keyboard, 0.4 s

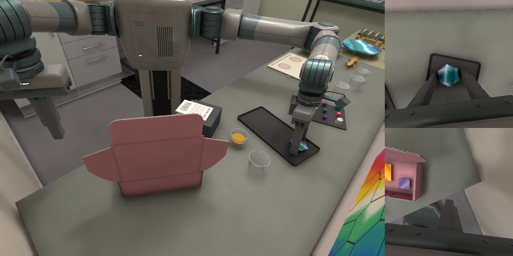R -307 383 379, 0 100 0, -98 0 -20, 0. L 389 531 511, 14 98 -11, -61 0 -79, 68. Base. Camera 550, 3 68 73, 100 -5 0

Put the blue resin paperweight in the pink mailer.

L> x26
